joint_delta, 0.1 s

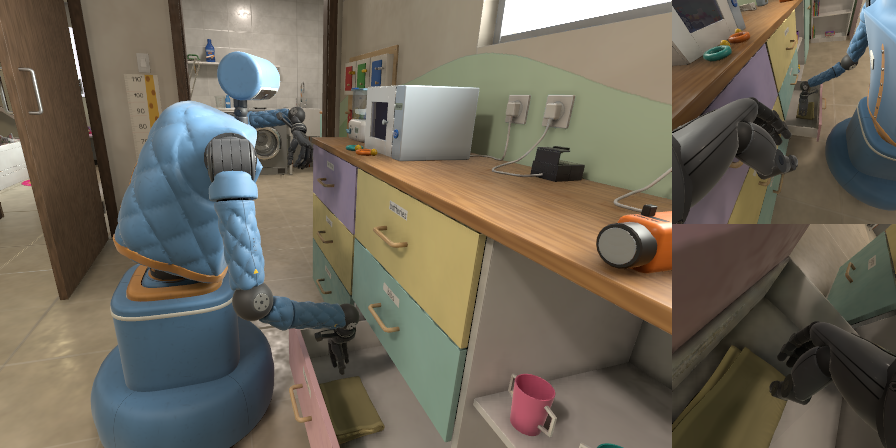R joints 25 20 -23 77 43 -60 -84, 470 -229 221, 8 -25 -96, 2 97 -25, 33, tips 17 22 124, 26 72 124, 6 72 124, -15 71 121. L joints 55 94 -18 122 134 -78 -20, 432 321 769, -40 -16 -90, -52 85 8, 27, tips 17 -25 124, 25 -69 125, 6 -69 124, -14 -68 121. Torso joints 37. Camera 172 -1127 1021, 28 90 -33, 96 -28 3

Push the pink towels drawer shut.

R460522553606530444555493t500504500i500496500m500496500r500495500 L500500500500499500500501t500501500i500500500m500500500r500499500
